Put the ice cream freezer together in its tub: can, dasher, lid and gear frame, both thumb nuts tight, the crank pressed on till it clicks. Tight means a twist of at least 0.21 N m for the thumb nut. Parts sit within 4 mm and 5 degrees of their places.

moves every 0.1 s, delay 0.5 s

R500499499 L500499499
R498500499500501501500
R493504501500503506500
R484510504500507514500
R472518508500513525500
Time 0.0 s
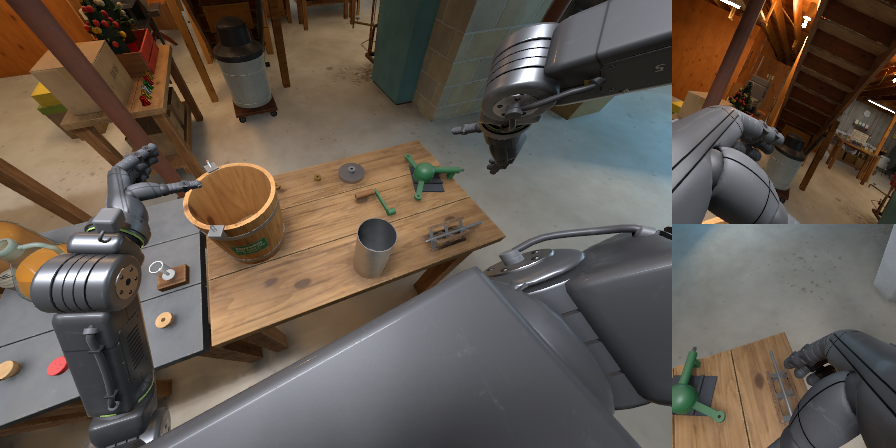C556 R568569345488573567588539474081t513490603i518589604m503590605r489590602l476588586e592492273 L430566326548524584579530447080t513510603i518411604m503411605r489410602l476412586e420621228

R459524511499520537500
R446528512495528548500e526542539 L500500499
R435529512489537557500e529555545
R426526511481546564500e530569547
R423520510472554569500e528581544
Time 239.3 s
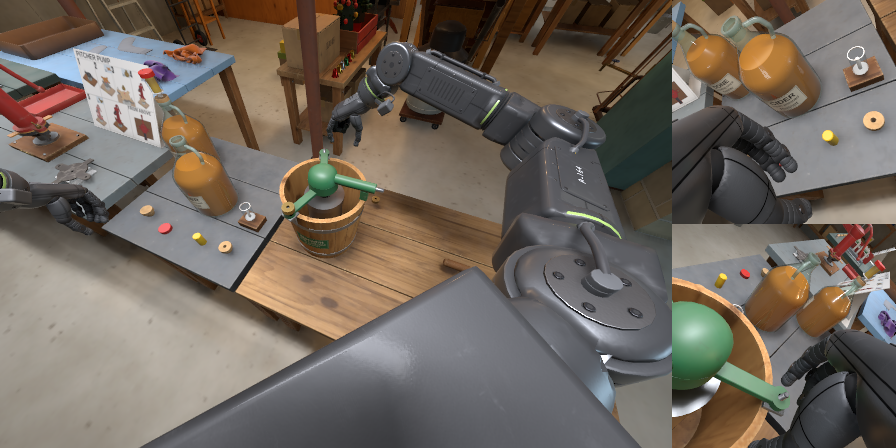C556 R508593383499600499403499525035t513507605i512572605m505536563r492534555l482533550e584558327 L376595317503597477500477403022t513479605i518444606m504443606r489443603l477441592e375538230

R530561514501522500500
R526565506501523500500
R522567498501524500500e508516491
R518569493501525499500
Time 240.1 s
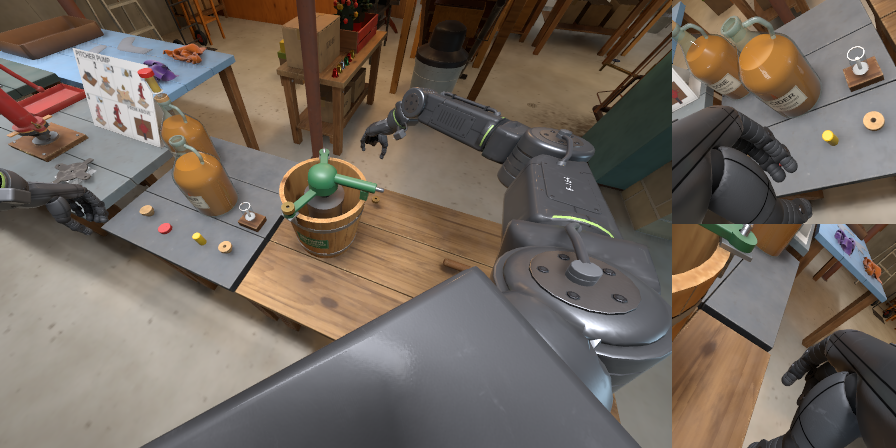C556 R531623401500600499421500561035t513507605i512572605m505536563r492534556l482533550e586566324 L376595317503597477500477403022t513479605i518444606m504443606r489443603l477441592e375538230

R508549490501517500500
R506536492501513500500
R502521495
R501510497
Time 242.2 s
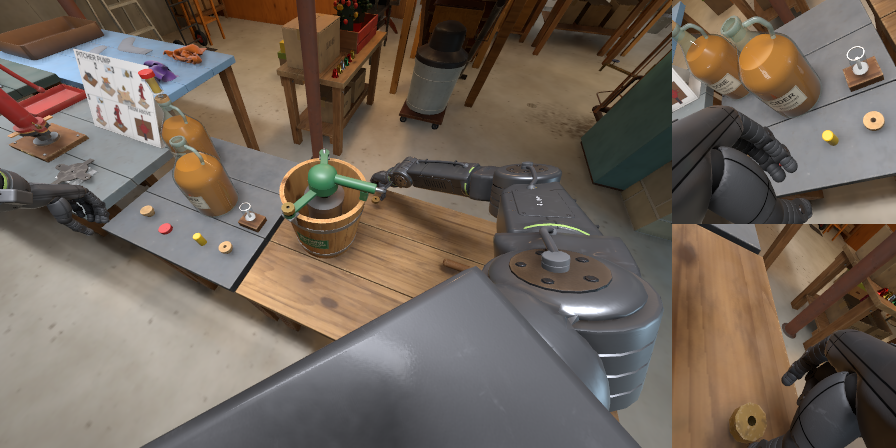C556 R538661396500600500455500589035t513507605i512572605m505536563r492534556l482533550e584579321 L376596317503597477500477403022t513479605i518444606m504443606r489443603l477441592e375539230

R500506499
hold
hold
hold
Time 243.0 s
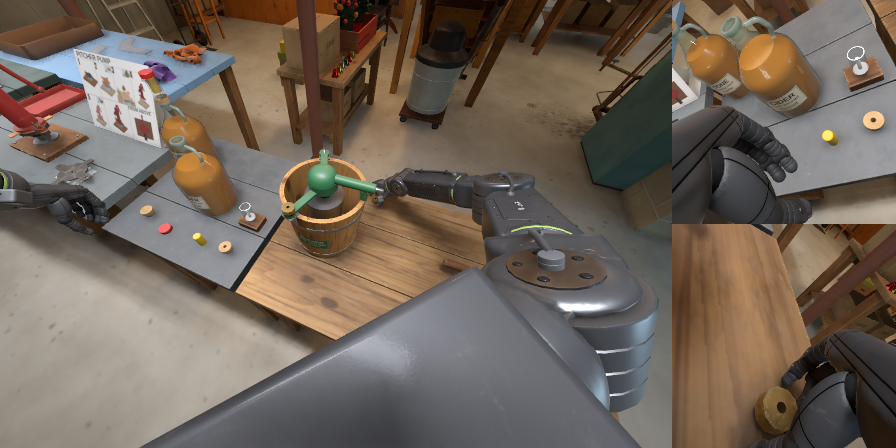C556 R538671396500600499455500589035t513507605i512572605m505536563r492534556l482533550e579584322 L376596317503597477500477403022t513479605i518444606m504443606r489443603l477441592e375539230

Rt500503500i500495500
Rt500504500i500495500
Ri500495500
Rt500504500i500494500
Rt500505500i500494500
Rt500505500i500494500
Rt500505500i500494500
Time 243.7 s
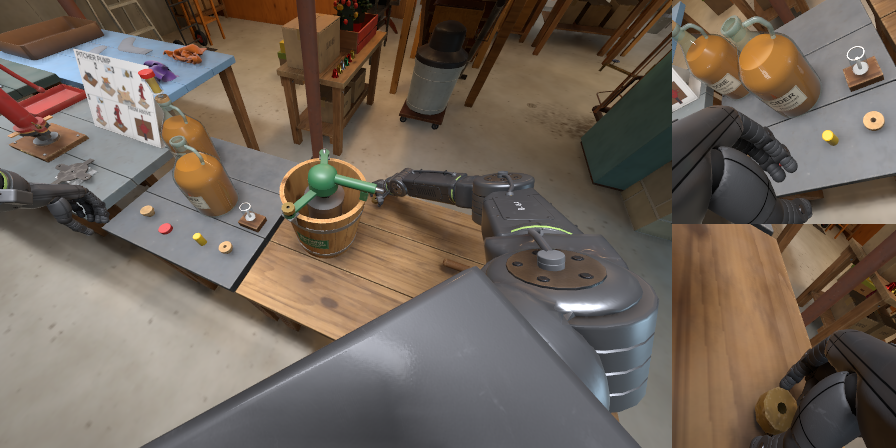C556 R538671396499600499455500589026t512512605i512566605m505536563r492534556l482533550e579584322 L376596317503597477500477403022t513479605i518444606m504443606r489443603l477441592e375539230

Rt500506500i500493500
Rt500503499i501496499
Rt500507498i501492498m500500499r500500499l500500499
Rt501511497i502488496m500500497r500500497l501500498
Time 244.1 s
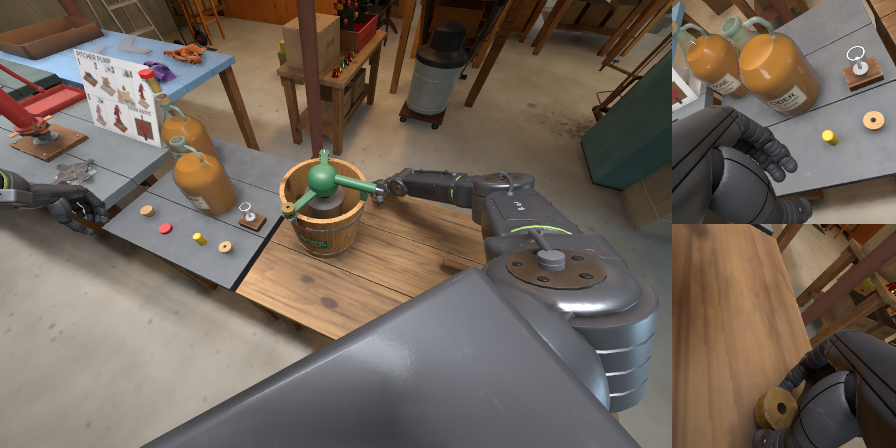C556 R538671396499600499455500589018t513517605i512560606m505536563r492534556l482533550e579584322 L376596317503597477500477403022t513479605i518444606m504443606r489443603l477441592e375539230

Rt501513497i502487496
Rt501513497i502487497m500500497l501500498
Rm500500497r500500498l500500498
Rr500500498
Rm500500497r500500498l500500498
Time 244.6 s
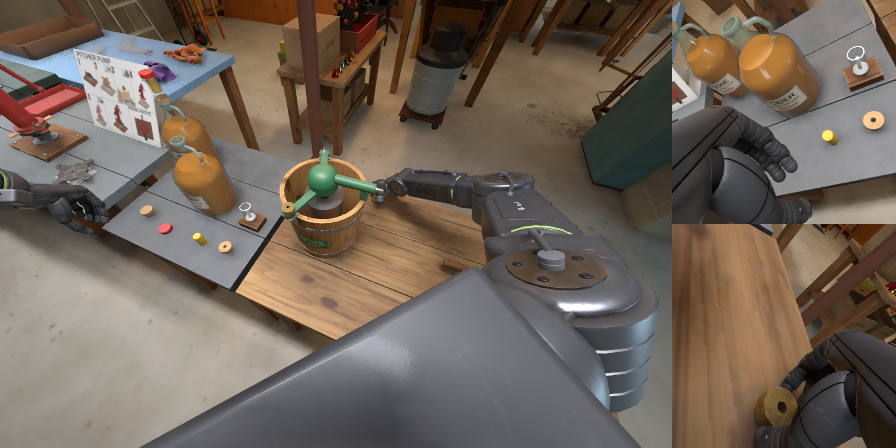C556 R538671396499600499455500589016t512519605i512558606m505536562r492534555l482533550e579584322 L376596317503597477500477403022t513479605i518444606m504443606r489443603l477441592e375539230

hold
Rm500500497r500500498l500501498
hold
hold
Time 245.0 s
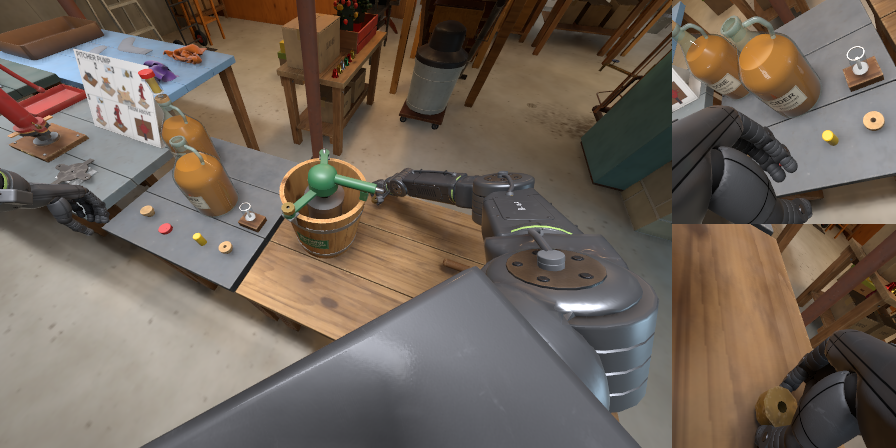C556 R538671396500600499455500589015t513519604i513557605m505536558r492534552l482533547e579584322 L376596317503597477500477403022t513479605i518444606m504443606r489443603l477441592e375539230

R500491499m500501499r500501498l500501498
R500483499
R501472499e513483501
R501466498
R500466498m500500499r499501499
R500472498
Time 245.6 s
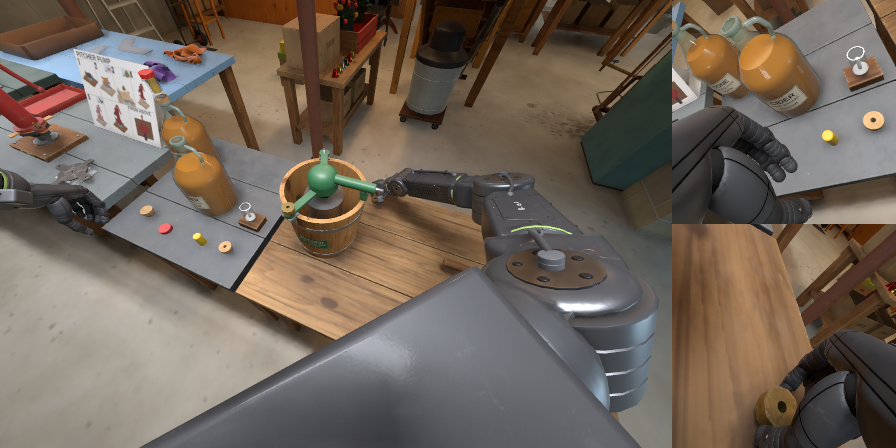C556 R538671396500600499455500589015t513519604i513557606m505537554r492534549l482534544e579584322 L376596317503597477500477403022t513479605i518444606m504443606r489443603l477441592e375539230

R500482499
hold
hold
hold
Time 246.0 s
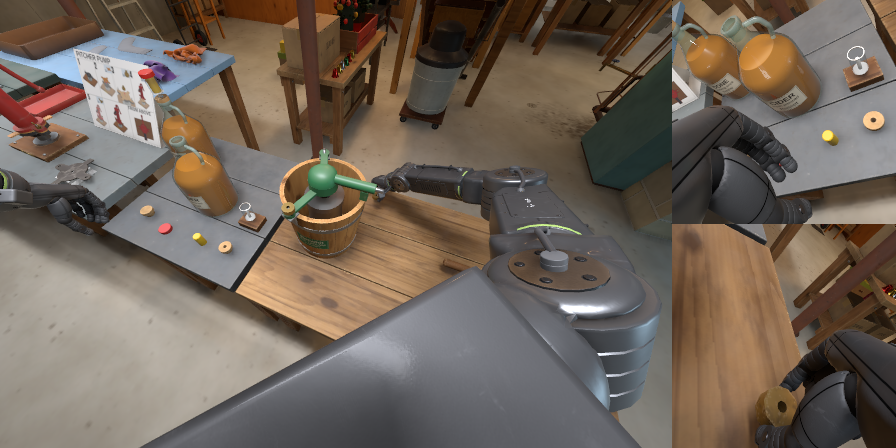C556 R539663396500600500455500589015t513519604i513557606m505537553r492534547l482535543e584578321 L376596317503597477500477403022t513479605i518444606m504443606r489443603l477441592e375539230

hold
R497490498500497500500
R492479498500494500500
R486463497500488500500
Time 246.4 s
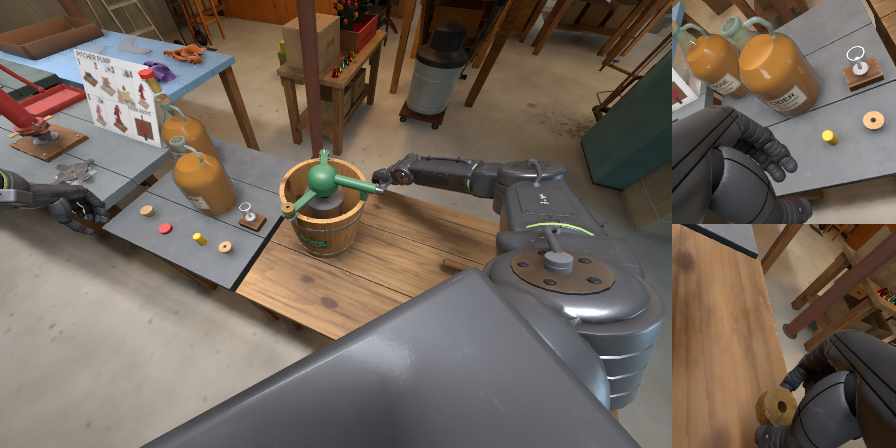C556 R539657396500600499455500589015t513519604i513557606m505537553r491535547l482535543e586576321 L376596317503597477500477403022t513479605i518444606m504443606r489443603l477441592e375539230

R481451497500483500500
R478441496501479501500
R475435495500477501500
R475433495500476501500
R474431495500475500500
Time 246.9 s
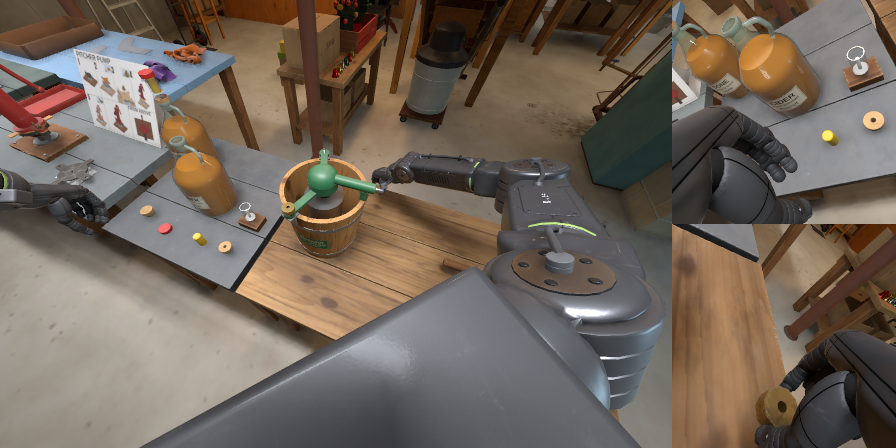C556 R537654396500600499452500588015t513519604i513557606m505537553r491535547l482535543e587574321 L376596317503597477500477403022t513479605i518444606m504443606r489443603l477441592e375539230

R474432496500475500500e493482509
R472432495500475500500e488483512
R467435495500476501500e482485515
R461439494500477501500t502513497r500501500e476485518
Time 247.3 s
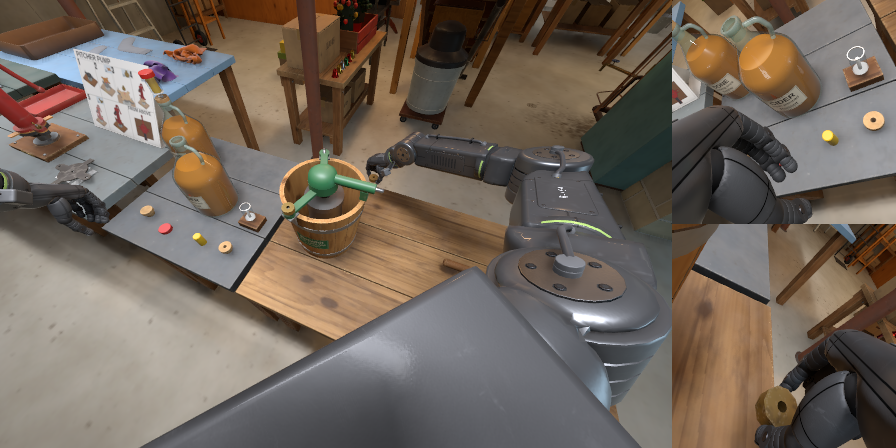C556 R530636395500600500434500575015t513519604i513557606m505537553r491535547l482535543e589568322 L376596317503597477500477403022t513479605i518444606m504443606r489443603l477441592e375539230

R452447493500479501500
R445455493500482500500
R441465492500485500500
R442474492500487500500
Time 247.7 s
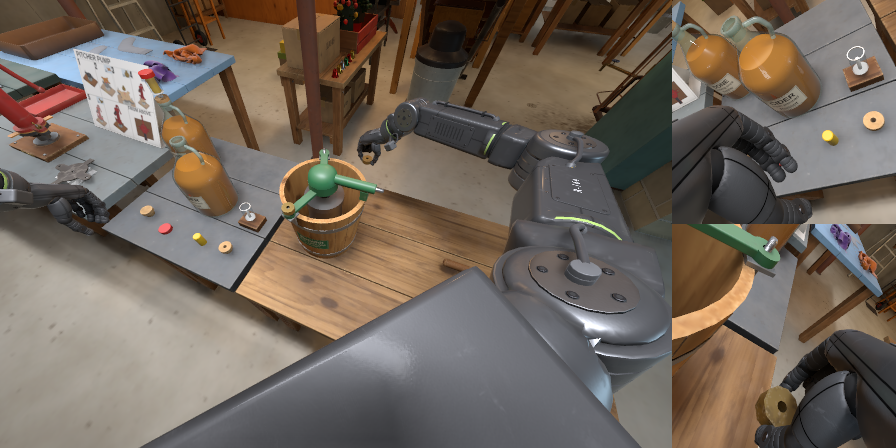C556 R522615394500600500416500555015t513519604i513557606m505537553r491535547l482535543e587562325 L376596317503597477500477403022t513479605i518444606m504443606r489443603l477441592e375539230

R453492493500490500500
R467508495500493500500
R483519497
R493521498
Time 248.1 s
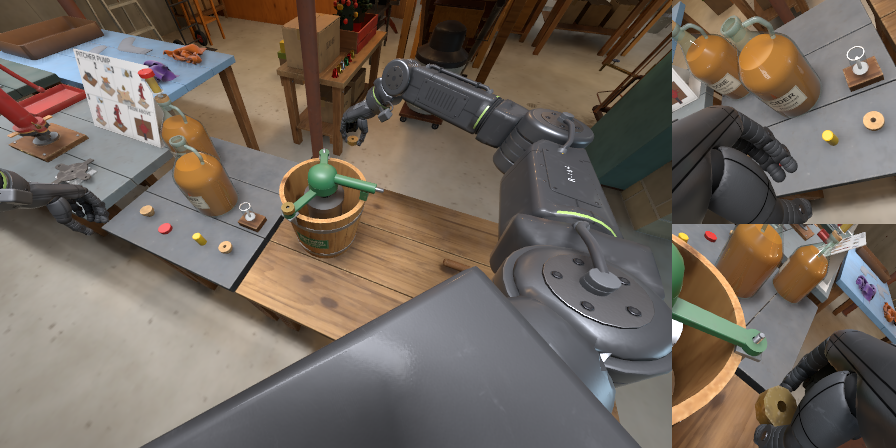C556 R507598392499600500406499535015t514519604i513557606m505537553r491536547l482535543e577558331 L376595317503597477500477403022t513479605i518444606m504443606r489443603l477441592e375538230

R499516498
hold
hold
hold
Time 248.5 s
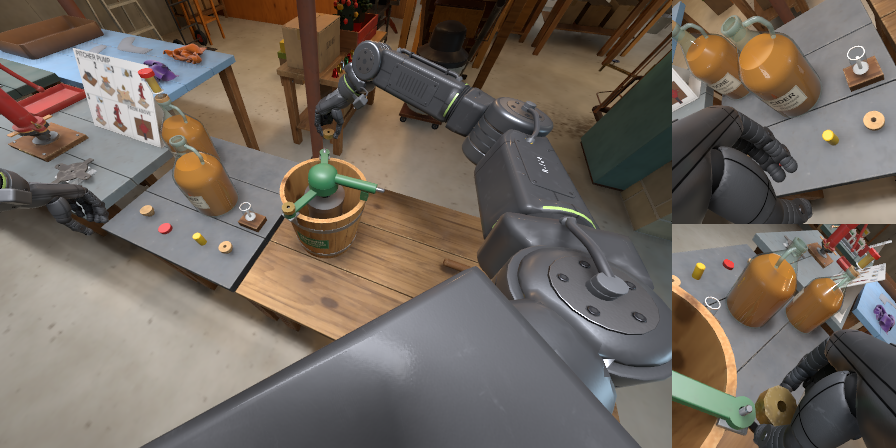C556 R492596391500600500403500524015t514519604i513557606m505537553r491536547l482535543e568559335 L376595317503597477500477403022t513479605i518444606m504443606r489443603l477441592e375538230

hold
hold
hold
hold
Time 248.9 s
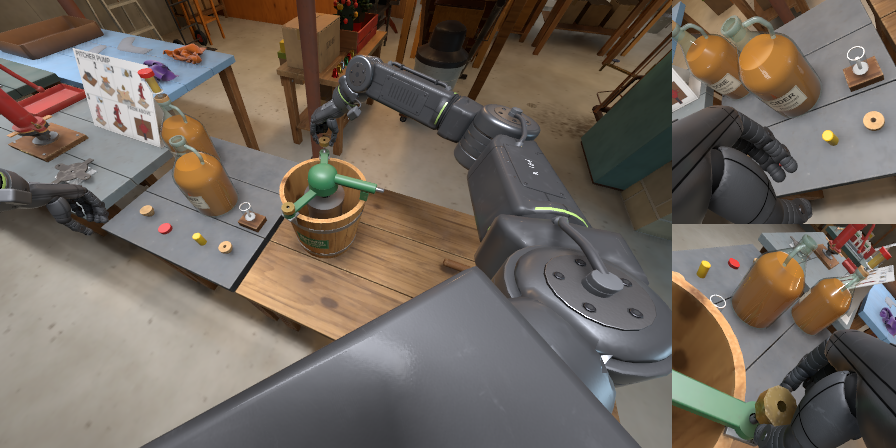C556 R491601390499600500403499524015t514519604i513557606m505537553r491536547l482535543e567561334 L376595317503597477500477403022t513479605i518444606m504443606r489443603l477441592e375538230

hold
R501499499
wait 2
R501500499
R501502499500500501500
R500503500
R500503500
R500503499501500501500
R500502499
R500502499
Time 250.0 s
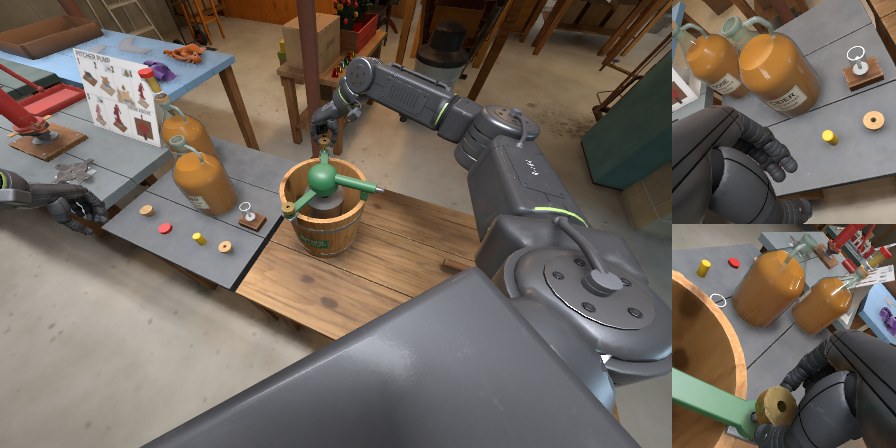C556 R491602390499600500403499524015t514519604i513557606m505537553r491536547l482535543e567561334 L376595317503597477500477403022t513479605i518444606m504443606r489443603l477441592e375538230

R501503499t500512497i502487496
R501504499
R501505499
R501505499
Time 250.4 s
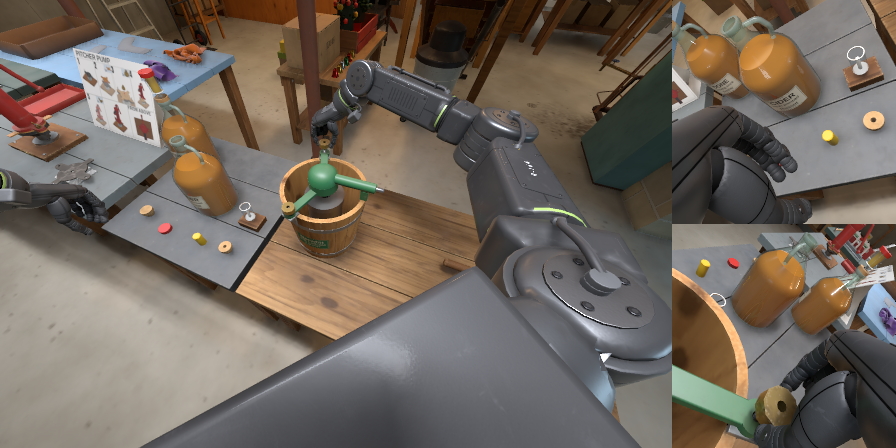C556 R491603391498600500403498524015t514519604i513557606m505537553r491536547l482535543e567562334 L376595317503597477500477403022t513479605i518444606m504443606r489443603l477441592e375538230

R501505499
R501504499
hold
hold
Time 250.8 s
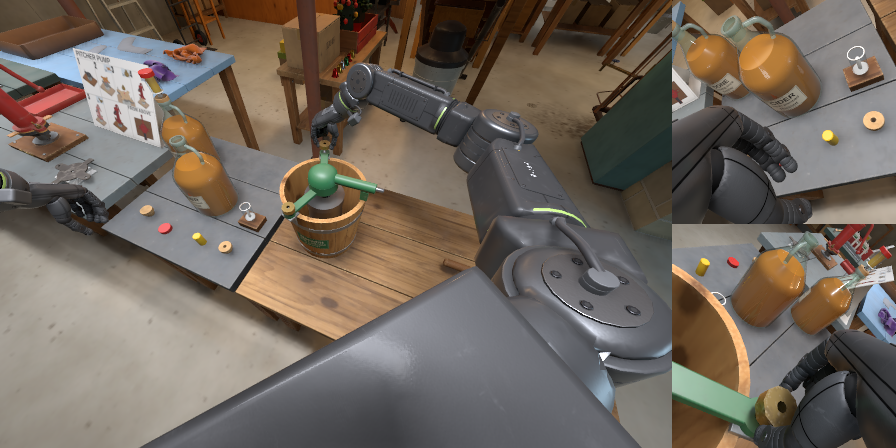C556 R491604391498600501403498524016t513519604i513557605m505537553r491536547l482535543e567563334 L376595317503597477500477403022t513479605i518444606m504443606r489443603l477441592e375538230

Ri501489497
Rt500500499i500500499m500500501r500500501l500500501
Rt500495500i500505500m500500502r500499502l500499502
Rt496496500i504504500m500500503r500499502
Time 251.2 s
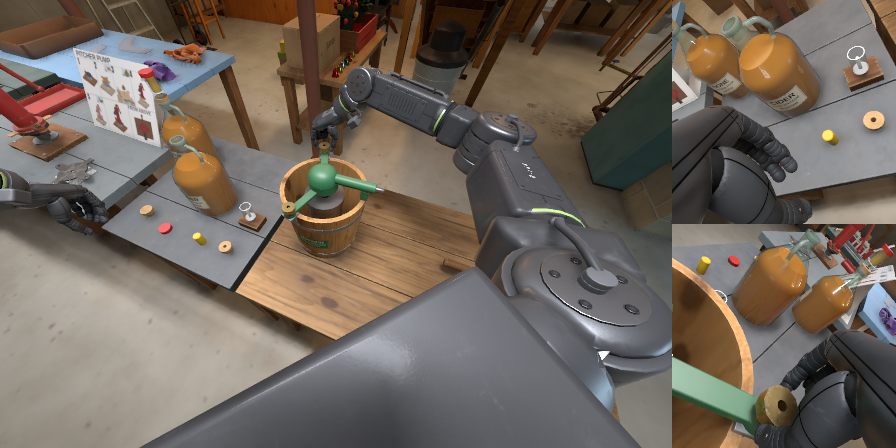C556 R491606391498600501403498524015t513520604i513558605m505537553r491536547l482535543e567563334 L376595317503597477500477403022t513479605i518444606m504443606r489443603l477441592e375538230

Rt491499500i510500500r500500502
Rt486503500i513496500m500500502l501500501
Rt487506500i512494500r500500501l501500501
Rt494508500i506493500m500500501r500500501
Rt503511500i498490499m500500501l500500501
Rt509514499i493487497r500500501
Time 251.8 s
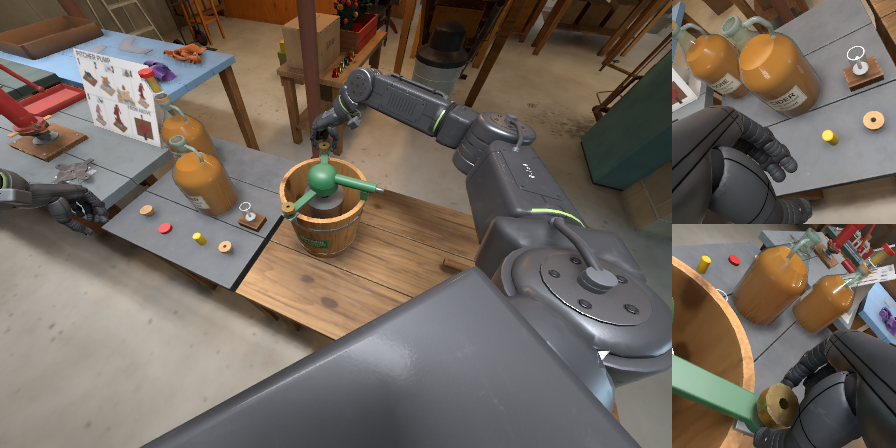C556 R491606391498600500403498524021t511516604i515562605m505537555r491535549l481534545e567563334 L376595317503597477500477403022t513479605i518444606m504443606r489443603l477441592e375538230

Rt511509500i493488497
Rm500500501
Rt510508499i493490497
Rt511508498i493490496l500500501
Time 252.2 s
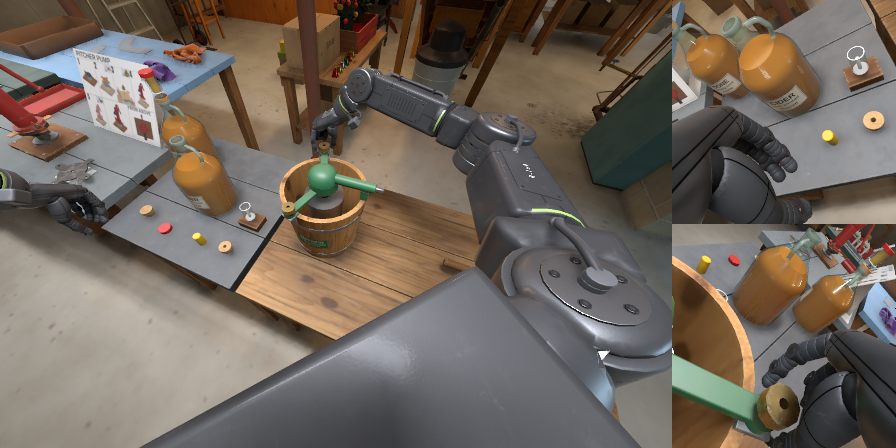C556 R491606391498600501403498524011t498523604i529555605m505537556r491535550l482534546e567563334 L376595317503597477500477403022t513479605i518444606m504443606r489443603l477441592e375538230

Rt511509497i492489495
Rt512510497i493489496r500500501
Rt511511497i493488496
Rt511512496i495488496
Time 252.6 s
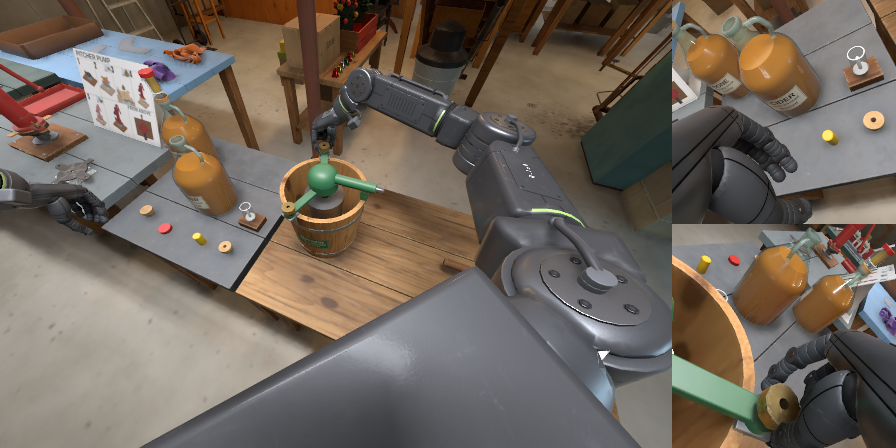C556 R491606391498600501403498524008t501525605i526553606m505537558r491535551l482534546e567563334 L376595317503597477500477403022t513479605i518444606m504443606r489443603l477441592e375538230

Rt509513496i497487496
Rt504499500i497501500
Rt502497500i498503500
Rt501495500i499505500
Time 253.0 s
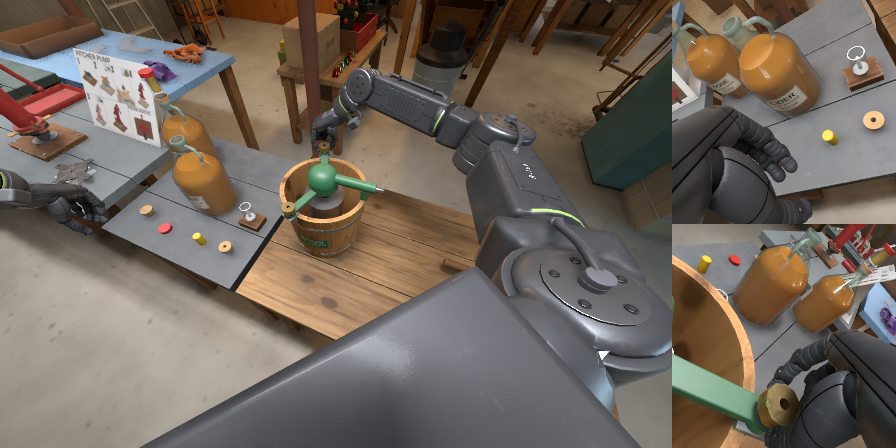C556 R491606391498600501403498524013t508521605i519556606m505537558r491535552l482534547e567563334 L376595317503597477500477403022t513479605i518444606m504443606r489443603l477441592e375538230

Rt498496500i501503500
Rt492498500i507501500
Rt486502500i513498500
Rt485506500i515494500
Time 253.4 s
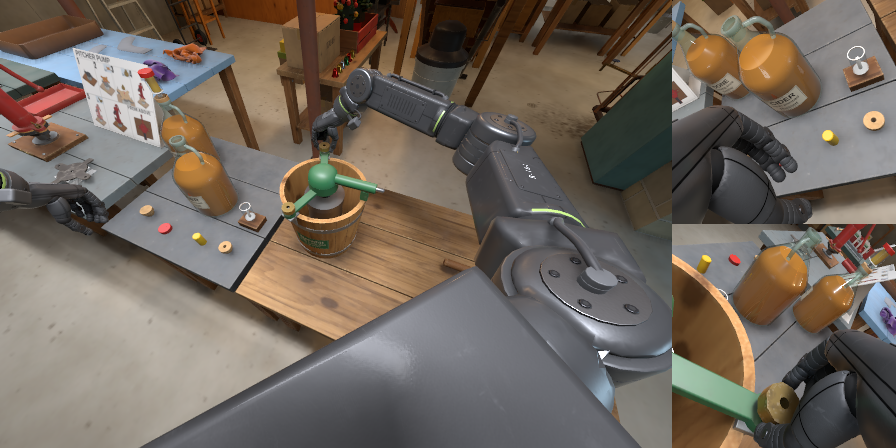C556 R491606391498600500403498524016t514519605i513558606m505537558r491535552l482534547e567563334 L376595317503597477500477403022t513479605i518444606m504443606r489443603l477441592e375538229

Rt490508500i509493500
Rt499510500i501491499
Rt506513499i494488497
Rt510514498i493486496
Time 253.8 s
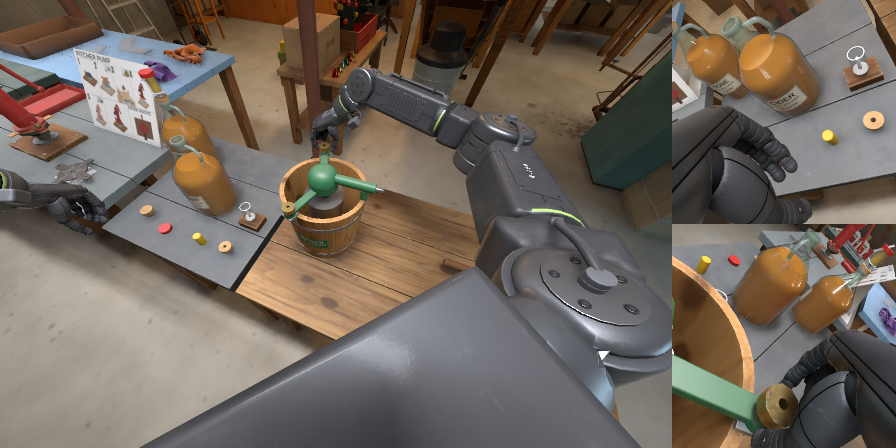C556 R491606391498600501403498524021t510515605i517561606m505537558r491535552l482534547e567563334 L376595317503597477500477403022t513479605i518444606m504443606r489443603l477441592e375538230

Rt511509499i494488497
Rt511508499i494489497
Ri492489496
Rt511509498
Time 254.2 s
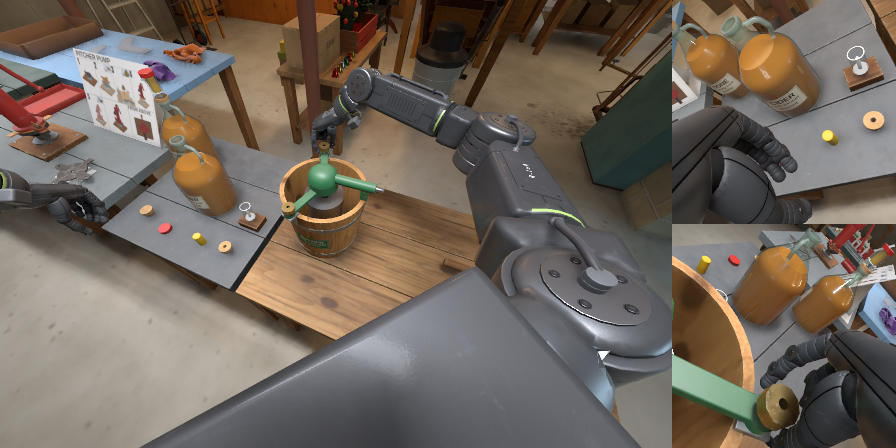C556 R491606391498600501403498524009t499524605i528554606m505537558r491535552l482534547e567563334 L376595317503597477500477403022t513479605i518444606m504443606r489443603l477441592e375538230

Rt512510497i492489495
Rt512511496i493489495
Rt512512496i494488496
Rt510513496i495487496
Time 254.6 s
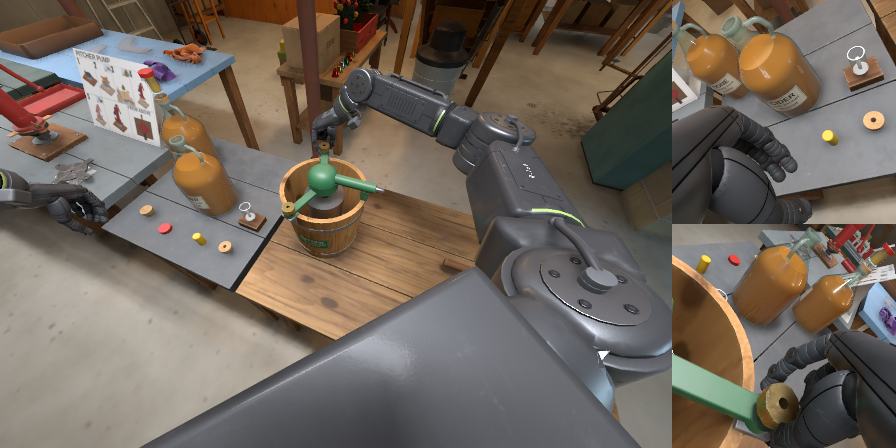C556 R491606391498600501403498524008t502524605i526554606m505537558r491535552l482534547e567563334 L376595317503597477500477403022t513479605i518444606m504443606r489443603l477441592e375538229

Rt508513496
R500497497t503498500i497501500
Rt502495500i499505500
Rt501495500
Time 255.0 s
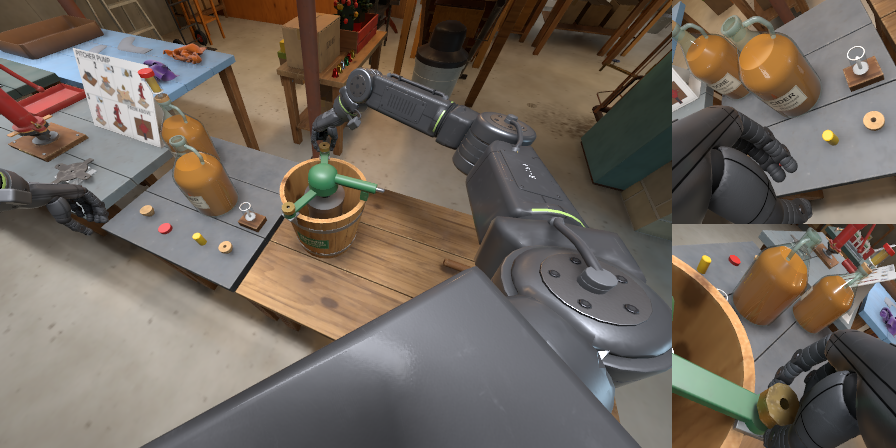C556 R491606391498600500403498524013t508521604i518557605m505537558r491535552l482534547e567563334 L376595317503597477500477403022t513479605i518444606m504443606r489443603l477441592e375538229

Rt496497500i505503500
Rt488500500i511499500
Rt484504500i515495500
Rt487507500i513493500
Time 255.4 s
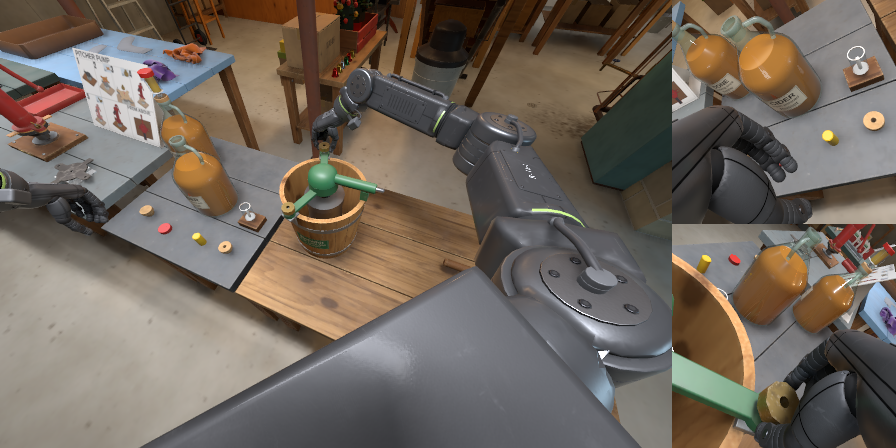C556 R491606391498600501403498524016t514519604i512558605m505537558r491535552l482534547e567563334 L376595317503597477500477403022t513479605i518444606m504443606r489443603l477441592e375538229

Rt496509500i505492499
Rt504512499i496489498
Rt509514499i492486497
Rt511509499i493489497
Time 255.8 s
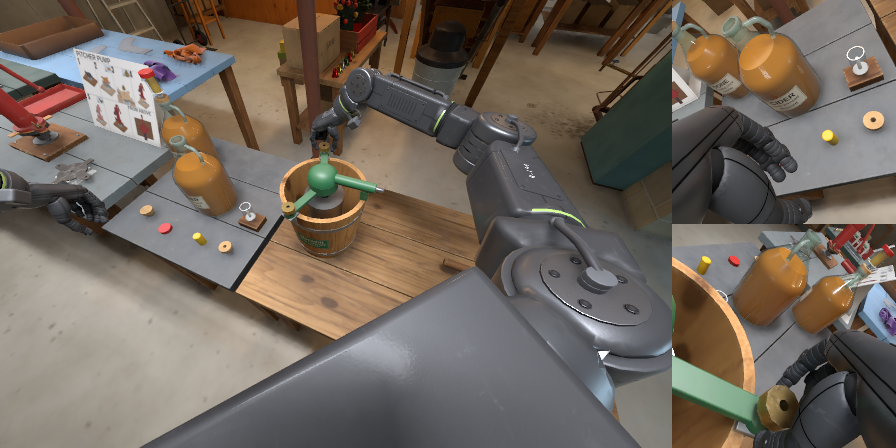C556 R491606391498600501403498524021t506516605i520561606m505537558r491535552l482534547e567563334 L376595317503597477500477403022t513479605i518444606m504443606r489443603l477441592e375538230

hold
Rt511508499i493490496
Rt511509498
Rt512510498i493490496
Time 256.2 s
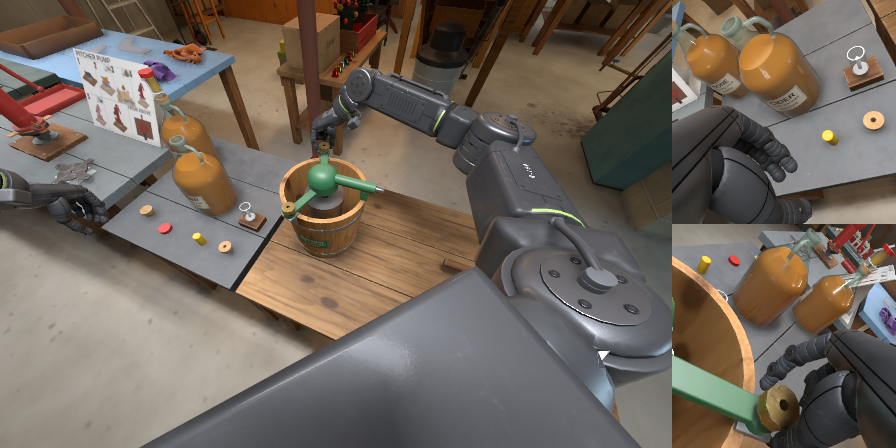C556 R491606391498600501403498524007t499525604i527553605m505537558r491535552l482534547e567563334 L376595317503597477500477403022t513479605i518444606m504443606r489443603l477441592e375538230

Rt511511497i493489496
Rt511512497i493488496
Rt510513496
hold
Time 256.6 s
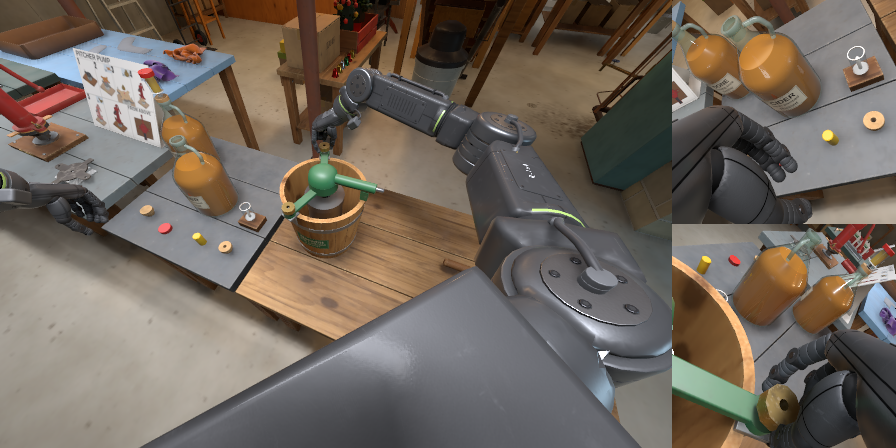C556 R491606391498600501403498524010t503523605i524554606m505537558r491535552l482534547e567563334 L376595317503597477500477403022t513479605i518444606m504443606r489443603l477441592e375538230

R501498499t503499500i497501500
Rt502496500i498504500
Rt501495500i498505500
Rt498496499i502503499
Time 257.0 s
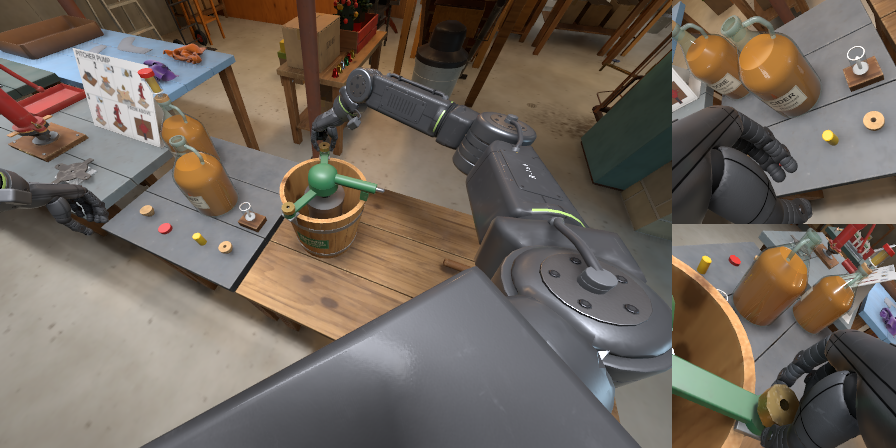C556 R491606391498600501403498524014t510520605i515557606m505537558r491535552l482534547e567563334 L376595317503597477500477403022t513479605i518444606m504443606r489443603l477441592e375538229

Rt491499500i508500500
Rt486503500i514497500
Rt485507500i514494500
Rt491508500i508493500
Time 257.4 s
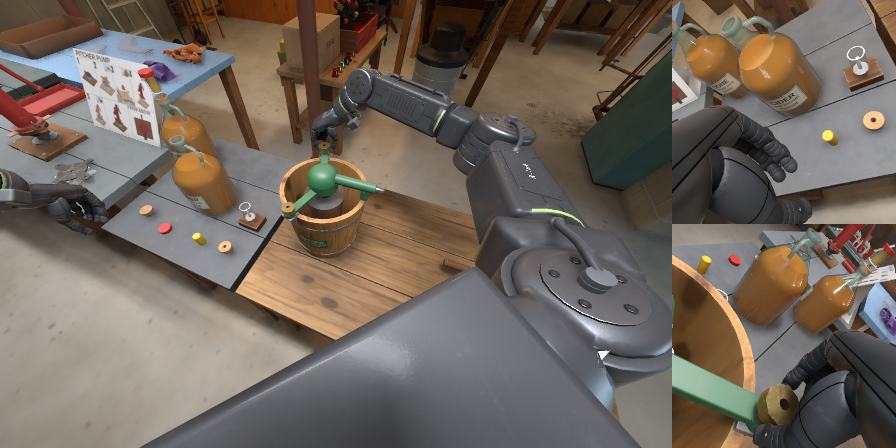C556 R491606391498600501403498524018t514518605i512560606m505537558r491535552l482534547e567563334 L376595317503597477500477403022t513479605i518444606m504443606r489443603l477441592e375538229

Rt501511500i500490499
Rt508513499i494487497
Rt510513498i493487496
Rt511508499i494489497
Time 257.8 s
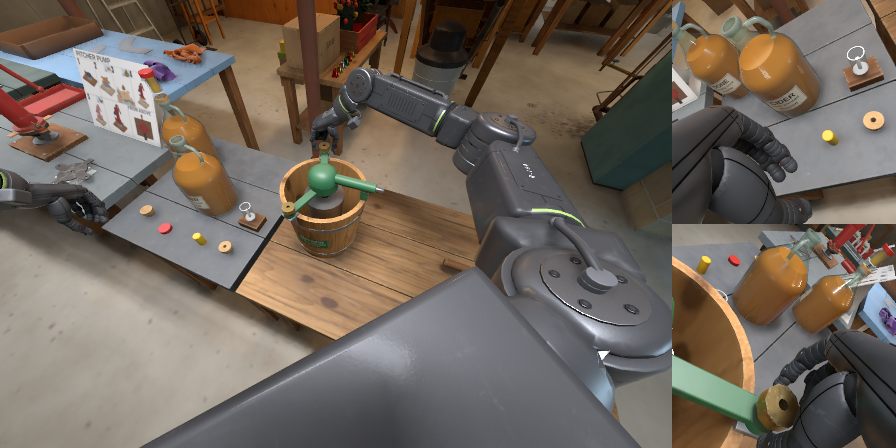C556 R491606391498600501403498524019t503517605i523560606m505537558r491535552l482534547e567563334 L376595317503597477500477403022t513479605i518444606m504443606r489443603l477441592e375538230

Rt511508499i493490497
Rt511508498i492490496
Rt511509498
Rt512510497i493489496
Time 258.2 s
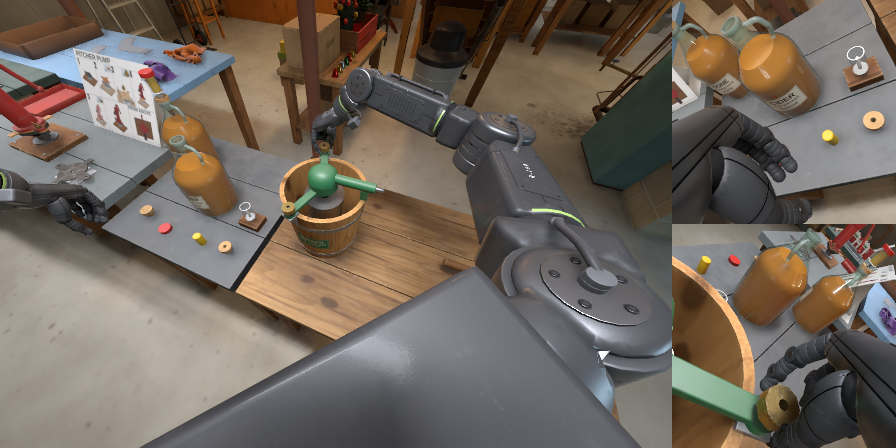C556 R491606391498600501403498524007t500526605i527553605m505537558r491535552l482534547e567563334 L376595317503597477500477403022t513479605i518444606m504443606r489443603l477441592e375538230

Rt512511497i494489496
Rt511512496i494488496
Rt509513496
Rt507514496i498487496
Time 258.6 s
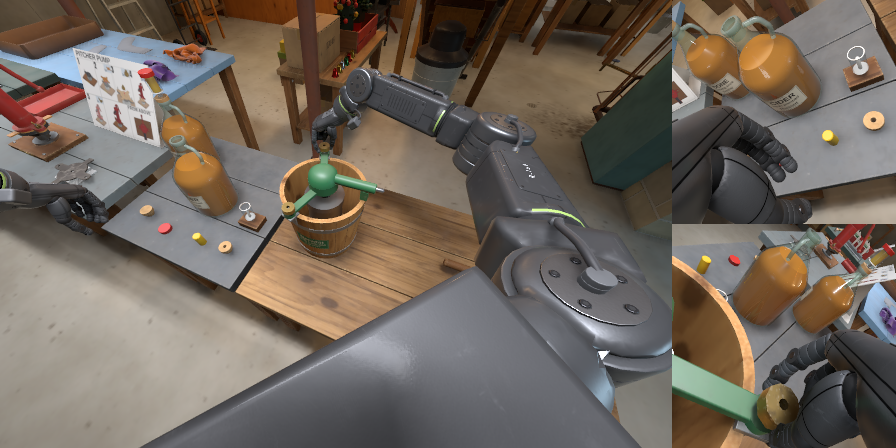C556 R491606391498600501403498524010t503523605i523554606m505537558r491535552l482534547e567563334 L376595317503597477500477403022t513479605i518444606m504443606r489443603l477441592e375538230

Rt503498500i498503500
Rt501495500i498506500
Rt500495500i500505500
Rt494497500i506502500
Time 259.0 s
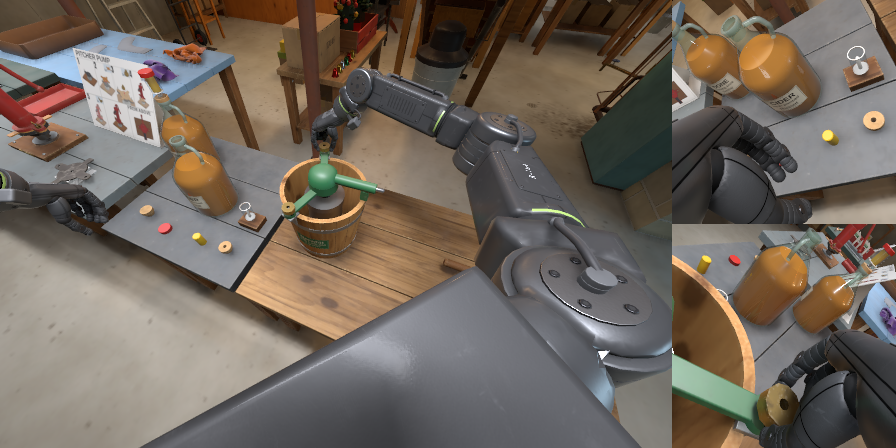C556 R491606391498600500403498524014t511520605i515557606m505537558r491535552l482534547e567563334 L376595317503597477500477403022t513479605i518444606m504443606r489443603l477441592e375538229

Rt487501500i512498500
Rt484505500i515495500
Rt488508500i510493500
Rt497509500i503491499
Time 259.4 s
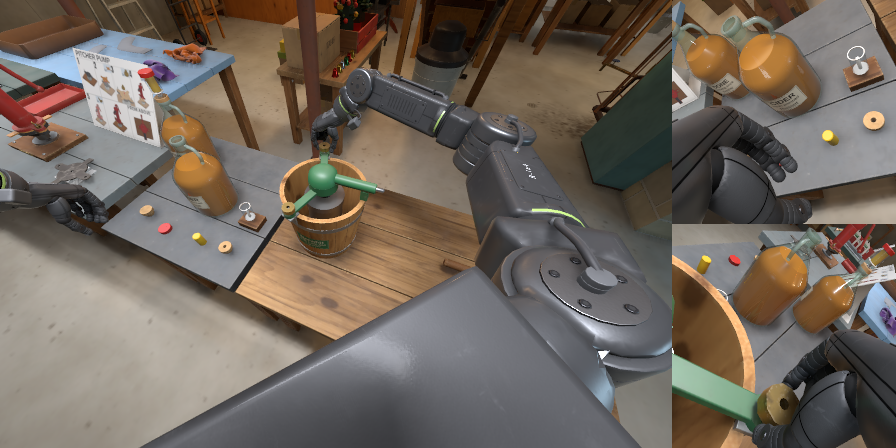C556 R491606391498600501403498524019t515517605i512561606m505537558r491535552l482534547e567563334 L376595317503597477500477403022t513479605i518444606m504443606r489443603l477441592e375538229

Rt506513499i496488498
Rt510514498i493486496
Rt511509499i493489497
hold
